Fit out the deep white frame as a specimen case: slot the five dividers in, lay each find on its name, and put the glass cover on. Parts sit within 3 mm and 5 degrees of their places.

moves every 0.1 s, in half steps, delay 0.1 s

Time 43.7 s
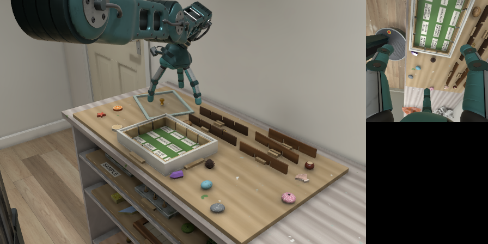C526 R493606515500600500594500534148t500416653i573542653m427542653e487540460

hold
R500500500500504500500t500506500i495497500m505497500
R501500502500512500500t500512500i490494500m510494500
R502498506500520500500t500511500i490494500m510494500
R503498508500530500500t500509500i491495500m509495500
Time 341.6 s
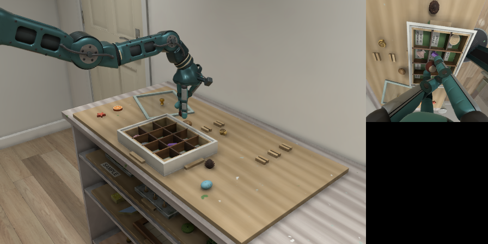C526 R502627540497600499404496473041t500535635i524514664m480512663e432566499

B559505578
B559505578
B558505575
B555504571
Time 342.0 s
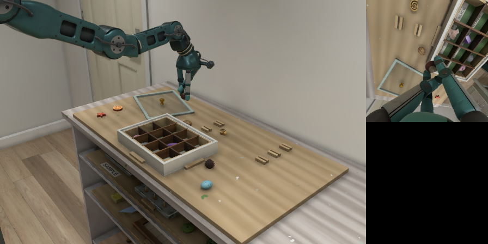C526 R503628579497600498413496451041t500535635i524514664m480512663e445566523

B551504565
B546503559
B540503551
B534502543
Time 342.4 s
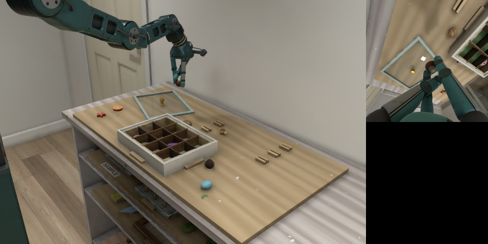C526 R497628613497600497425496434041t500535635i524514664m480512663e451566545

R499498498 B526502533
B518502522
R499496496 B510501512
R500496493
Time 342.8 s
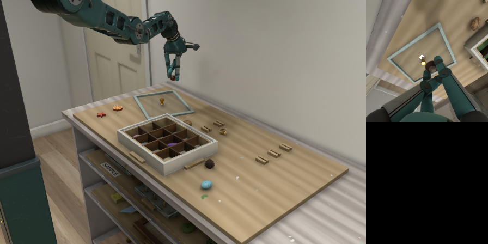C526 R490628630498600497433496426041t500535635i524514664m480512663e453565558

hold
hold
hold
hold
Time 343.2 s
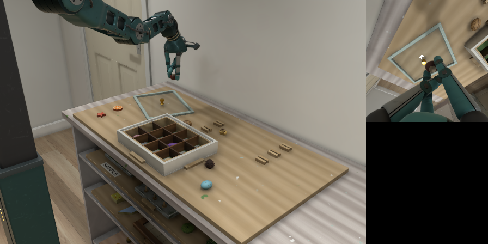C526 R491627629498600497433496426041t500535635i524514664m480512663e453566558

hold
hold
hold
hold
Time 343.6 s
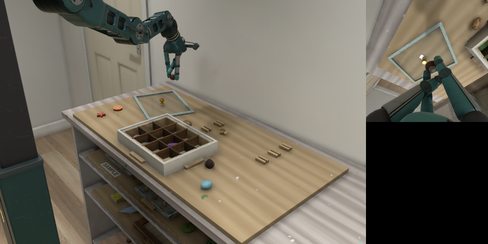C526 R490628630498600497433496425041t500535635i524514664m480512663e453566558

R496502483500506500500 B500500500
R492508467498514501500
R484516441499522503500
R479518422499530503500
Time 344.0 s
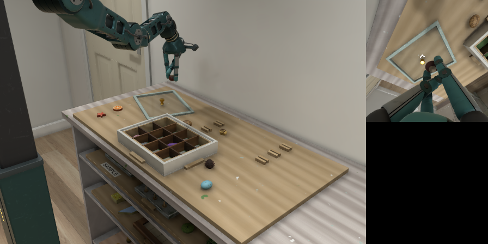C526 R489628627497600497430496429041t500535635i524514664m480512663e452572556

R477522412498534504500
R477520412498534504500
R478520411498534504500
R479522412498534504500
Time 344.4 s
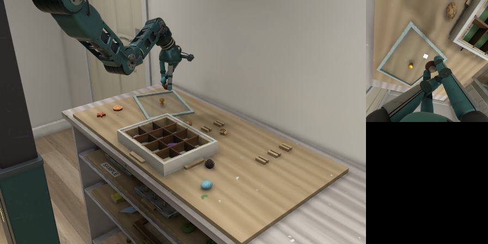C526 R484632609494600498415494448041t500535635i524514664m480512663e446589542

R478522414496534505500
R477522412496534505500
R478522411498534504500
R478522411498534504500
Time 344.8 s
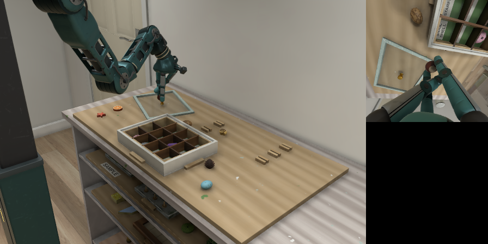C526 R479637590491600499405491471041t500535635i524514664m480512663e441600529

R478520414496532505500
R477520416496532505500
R479520422498530504500
R483516432498526504500
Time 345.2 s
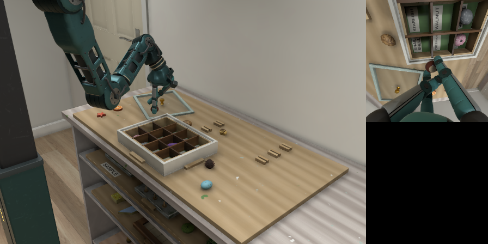C526 R474641571488599501401488496041t500535635i524514664m480512663e436607515

R488512450497520502500
R494508470498512501500
R497504488
R499500498
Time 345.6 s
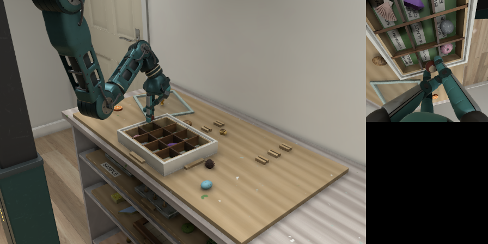C526 R471644559486599502402486512041t500535635i524514664m480512663e432610507

hold
hold
hold
R501512502t500498501
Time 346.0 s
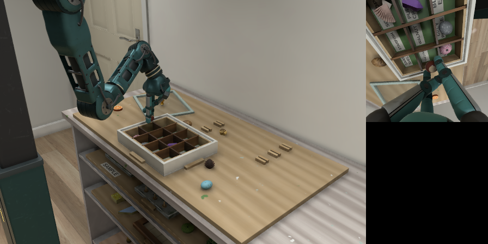C526 R471644559486599502402486512041t500535635i524514664m480512663e432610506

R501528504
R499546503
R500556500t500498501
R502550499
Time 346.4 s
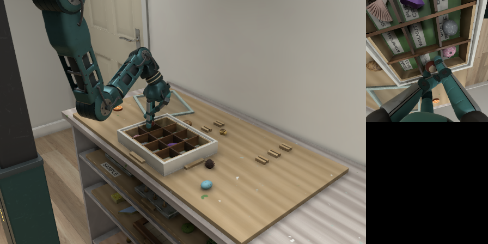C526 R471652559486599502402486511040t500533636i524514664m480512663e431610505

R500536500t500498501
R500526500
R500518500
hold
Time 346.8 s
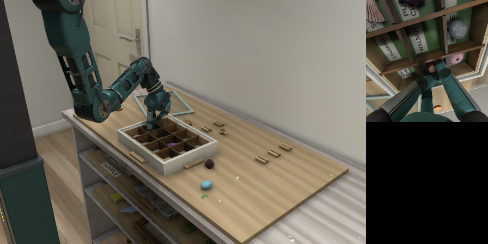C526 R471659559486599502402486511039t500531637i524514664m480512663e430610504

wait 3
R500500500
hold
hold
Rt500498500i507504501m493504501
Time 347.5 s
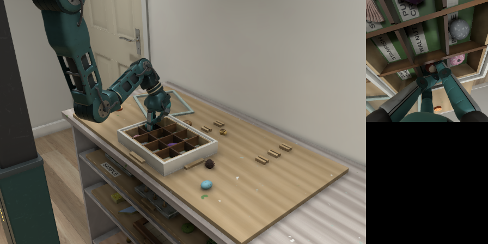C526 R471660559486599502402486512039t500531637i524514664m480512663e430610503

hold
Rm493504501
Rt500498500i507504500m493504500
Rt500498500i507504500m493504500
Rt500498500i504502500m496502500
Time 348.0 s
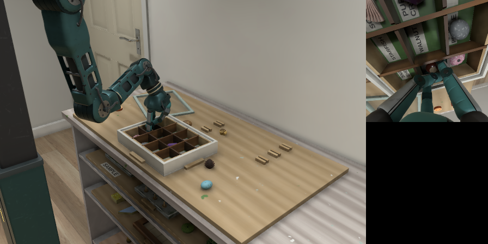C526 R471660559486599502402486512045t500529637i529516664m473515664e430610503

Rt500498500m497502500
Rt500498500
Rt500498500i503502500m497502500
Rt500498500m497502500
Rt500498500i503502500m497502500
Rt500498500i503502500m497502500
Rt500498500i502501500m498501500
R502496499t500498500
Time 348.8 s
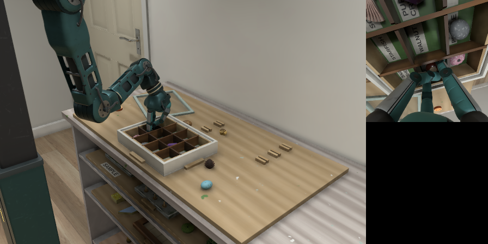C526 R471660559486599502402486512039t500524636i528516664m477514664e430610503

R502492499t500498500i502501500m498501500
R502486499
R500482500t500498500i502501500m498501500
R500476500t500497502m498501500
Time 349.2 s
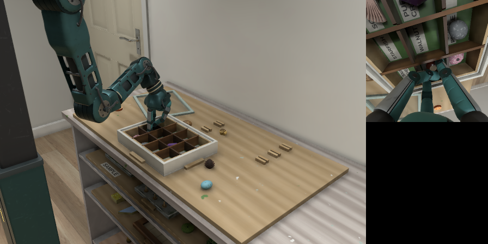C526 R472658559486599502402486512034t500522636i526515664m480512663e430610503

R500474500i502501500
R500472500t500498501m498501500
R500472500i502501500m498501501
R500484500
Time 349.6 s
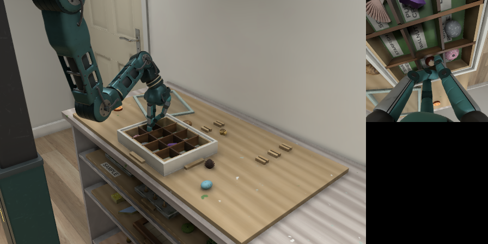C526 R472653559486599502402486512027t500519638i523514664m483510662e431610504

Rt500500499i502501500m498501500
Rt500501499i502501500m498501500
R501500502t500501499m498501500
R501496502t500505492i507504501m491505501
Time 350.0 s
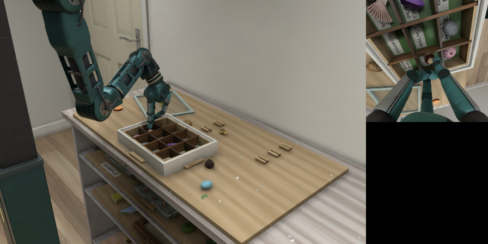C526 R472651559486599502402486512026t500519637i520512663m482511662e431610505

R500486500i507504501m490506501
R500476500t500504492i507504501m489506501
R500474500t500504492i507504500m489507500
R499480498t500503491i507504500m488507500
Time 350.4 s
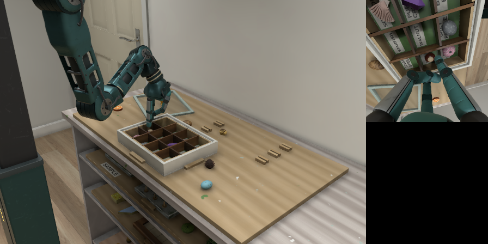C526 R472648559486599502402486512041t500524629i526515664m472516663e432610506

R499488498t500503491i507504500m488507500
Rt500502491m487508499
Rt500502490m488507498
Rt500501490i507504500m489506498
